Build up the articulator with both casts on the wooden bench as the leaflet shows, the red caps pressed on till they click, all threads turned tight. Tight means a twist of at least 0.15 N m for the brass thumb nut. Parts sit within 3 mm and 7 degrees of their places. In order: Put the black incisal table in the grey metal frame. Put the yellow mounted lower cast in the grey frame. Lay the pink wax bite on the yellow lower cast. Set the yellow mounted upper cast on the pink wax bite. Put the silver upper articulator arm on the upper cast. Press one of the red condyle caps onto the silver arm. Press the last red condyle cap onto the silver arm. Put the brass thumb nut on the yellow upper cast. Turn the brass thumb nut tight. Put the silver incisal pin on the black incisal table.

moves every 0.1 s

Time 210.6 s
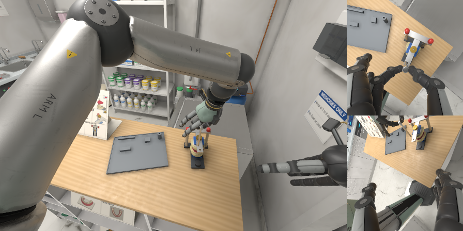C539 R565584298443575535582552522126t500425645i523574647m500574647r477574647e644566222 L530605361488595530596504526009t500515644i523422645m500489646r477421645e472512315

L503508495
hold
hold
hold
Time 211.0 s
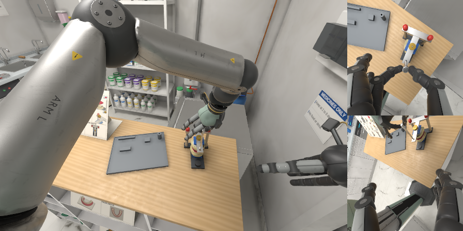C539 R565585298443575535582552522126t500425645i523574647m500574647r477574647e644566222 L531607360489595529597503526009t500515644i523422645m500489646r477421645e473513315

L499499498
hold
hold
L499500500
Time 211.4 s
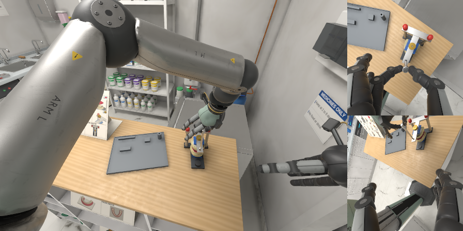C539 R565585298443575535582552522126t500425645i523574647m500574647r477574647e644566222 L531607360489595529597503526009t500515644i523422645m500489646r477421645e473513315

L499502500
L499503500
L499504499
L499504499
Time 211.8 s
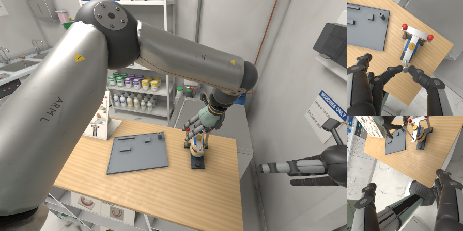C539 R565585298443575535582552522126t500425645i523574647m500574647r477574647e644566222 L532609360489595529597503526009t500515644i523422645m500489646r477421645e474514315

L499504499
L498504499
L498504499
L498502499
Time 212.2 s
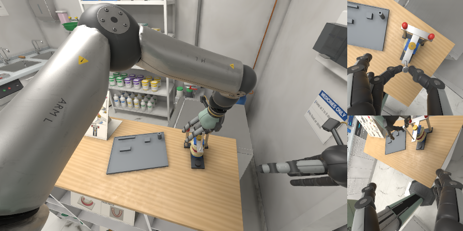C539 R565585298443575535582552522126t500425645i523574647m500574647r477574647e644566222 L532611360489595529597503526009t500515644i523422645m500489646r477421645e474515316

hold
hold
L499502499
L498506499
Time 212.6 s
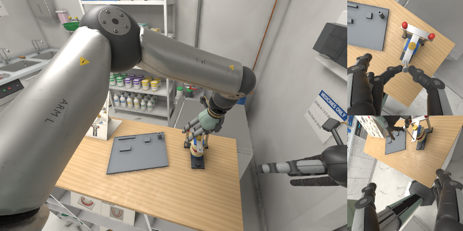C539 R565584298443575535582552522126t500425645i523574647m500574647r477574647e644566222 L532612360489595529597503526009t500515644i523422645m500489646r477421645e474515316

L498512499
L498517499m500521490r500501500
L499522499
L499525499
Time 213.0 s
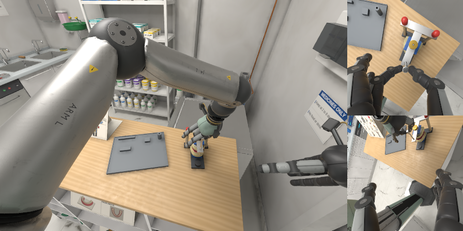C539 R565585298443575535582552522126t500425645i523574647m500574647r477574647e644566222 L532621360489595529597504526009t500515644i523422645m500488646r477422645e475519318

L498524499
L498520498
L498513498
L498507498
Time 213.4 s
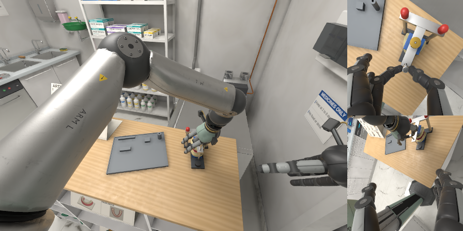C539 R565585298443575535582552522126t500425645i523574647m500574647r477574647e644566222 L532629360489595529597503526009t500515644i523422645m500488646r477422645e476525320

L498503499
hold
L499499499
hold
hold
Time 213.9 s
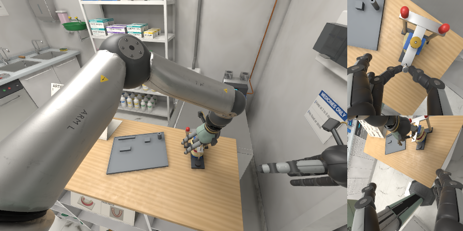C539 R565585298443575535582552522126t500425645i523574647m500574647r477574647e644566222 L532629360489595529597503526009t500515644i523422645m500488646r477422645e477525320

hold
L498500499
L498502499
L498504499
L499504499
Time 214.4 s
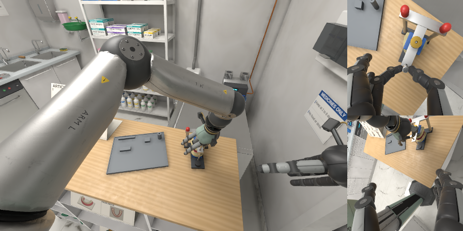C539 R565585298443575535582552522126t500425645i523574647m500574647r477574647e644566222 L531631360489595529597503526009t500515644i523422645m500488646r477422645e477526320

L499504499
L499504499
L499504499
L498504499
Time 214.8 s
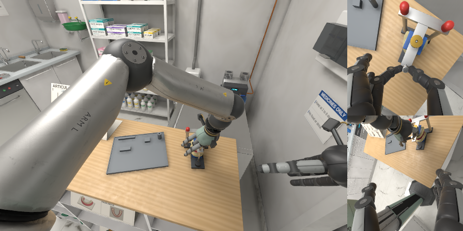C539 R565585298443575535582552522126t500425645i523574647m500574647r477574647e644566222 L532633360489595529597503526009t500515644i523422645m500488646r477422645e477528321

L498504499
L498503499
L499502499
L499501499
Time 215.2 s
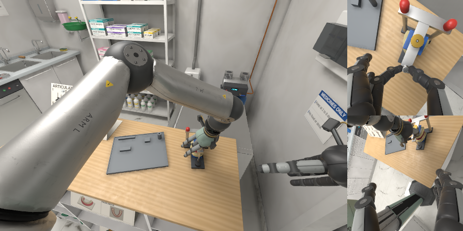C539 R565584298443575535582552522126t500425645i523574647m500574647r477574647e644566222 L532635360489595529597503526009t500515644i523422645m500488646r477422645e477529321

L499501499
L499501499
L498501499
L498501499
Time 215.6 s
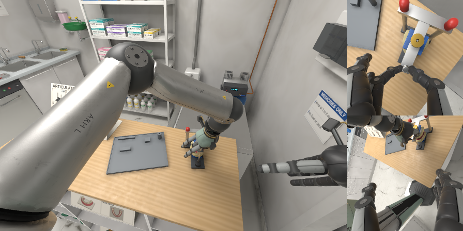C539 R565585298443575535582552522126t500425645i523574647m500574647r477574647e644566222 L532636360489595529597503526009t500515644i523422645m500488646r477422645e478529321

L498502499
L499499499
hold
hold
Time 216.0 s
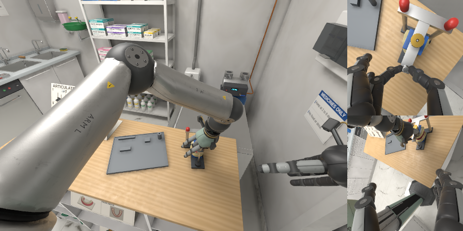C539 R565585298443575535582552522126t500425645i523574647m500574647r477574647e644566222 L532636360489595529597503526009t500515644i523422645m500488646r477422645e478529321

L498499499
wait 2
Lt500487494m500519491
Lt500494498m500509497
Lt500501500m500500501
Lm500499500
Lt500501500
Lm500500499
Lt500502500m500499499
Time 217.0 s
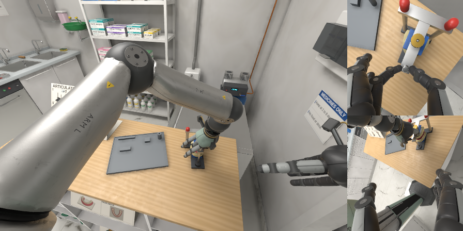C539 R565585298443575535582552522126t500425645i523574647m500574647r477574647e644566222 L532635360489595529597503526013t500517645i523422645m500486646r477422645e478529321

Lt500506500i500495498m500494500r500495498
Lt500507500i500487493m500493500r500487493
Lt500504500i500486492r500484491
Li500487491r500487491
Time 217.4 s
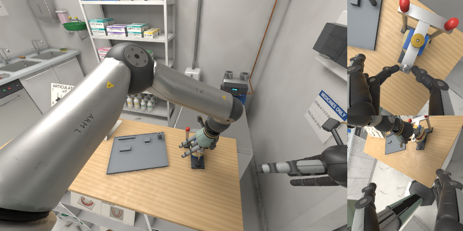C539 R565584298443575535582552522126t500425645i523574647m500574647r477574647e644566222 L532636360489595529597503526025t500523645i523410639m500480646r477409638e478529321

Li500488491m500499500r500488491
Lr500491493
hold
Li500497498
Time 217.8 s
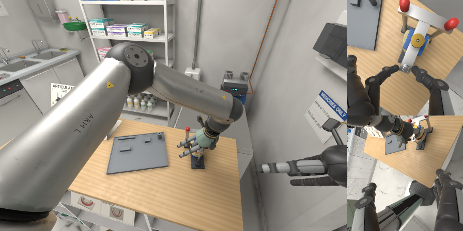C539 R565585298443575535582552522126t500425645i523574647m500574647r477574647e644566222 L532636360489595529597503526026t500523645i523400631m500479646r477398630e478529321

Li500497498r500499499
L499496499
L499492499t500501500i500499499m500499500
L498484498t500505500m500495500
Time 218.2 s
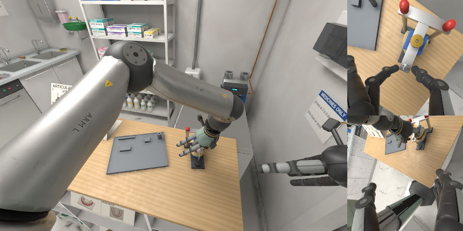C539 R565585298443575535582552522126t500425645i523574647m500574647r477574647e644566222 L532633360489595529597503526027t500523645i523398629m500479646r477398629e477528321

L498476496501500501500t500508500m500492500
L496468488504500501500t500511500m500489500
L494463478507500502500t500512500m500489500
L492465469509500503500t500510500m500490500
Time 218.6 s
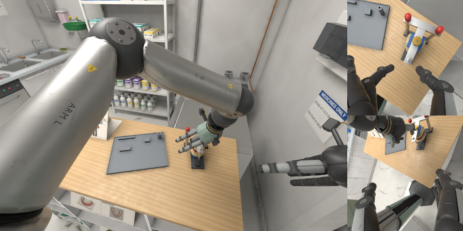C539 R565585298443575535582552522126t500425645i523574647m500574647r477574647e644566221 L530619354487592536597503526050t500534645i523398629m500467646r477398629e475519318

L491469462511501503500t500507500e508466476
L491476464511501503500e512468473
L491481471509500503500e513476475
L493487479506500502500e512482479
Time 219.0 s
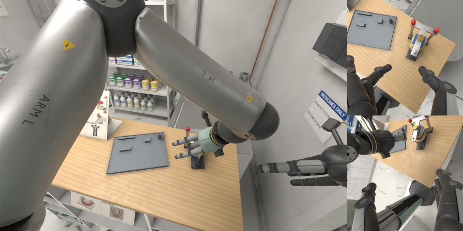C539 R565584298443575535582552522126t500425645i523574647m500574647r477574647e644566222 L527610341484585550597503525059t500539645i523398629m500462646r477397629e478506308

L495492487504500501500e510487483
L497496494502500501500e507494490
hold
hold
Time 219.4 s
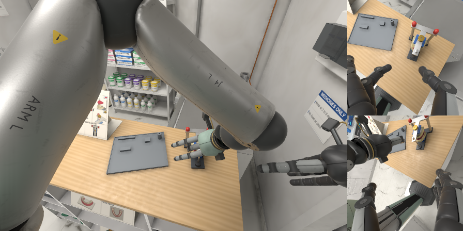C539 R565585298443575535582552522126t500425645i523574647m500574647r477574647e644567222 L526608338483584552597504525059t500539645i523398629m500462646r477397629e481502303

hold
hold
hold
hold
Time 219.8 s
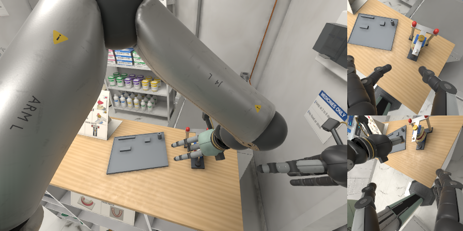C539 R565585298443575535582552522126t500425645i523574647m500574647r477574647e644566222 L526608338483584552597504525059t500539645i523398629m500462646r477397629e481502303

hold
hold
hold
hold
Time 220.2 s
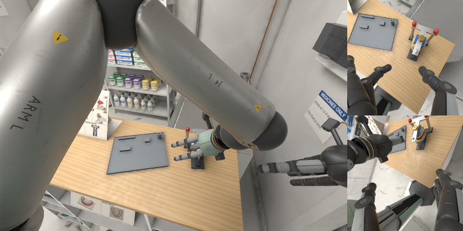C539 R565585298443575535582552522126t500425645i523574647m500574647r477574647e644566222 L526608338483584552597504525059t500539645i523398629m500462646r477397629e481502303

done
